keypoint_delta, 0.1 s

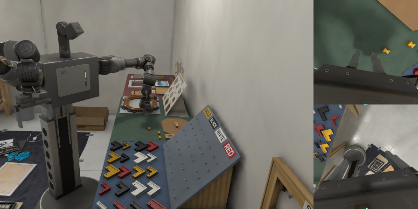R -484 472 950, 0 100 0, -67 0 -75, 110. L -49 773 1692, 0 100 0, 38 0 -92, 33. Base. Camera 1643, 2 37 93, 100 -5 0

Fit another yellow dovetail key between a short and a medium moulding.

R500500501 L524505450490500498508500504 B500500500
